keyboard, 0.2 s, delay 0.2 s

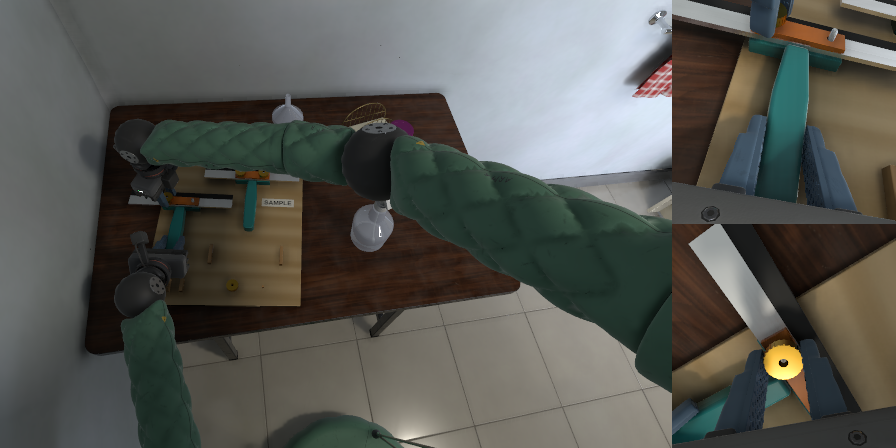R -318 857 507, 0 100 0, 29 0 96, 26. L -288 877 396, -1 58 82, 100 0 1, 28. Base. Camera 906, 11 88 47, 99 -12 0

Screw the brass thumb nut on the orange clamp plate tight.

R> e23 x26 L> x28
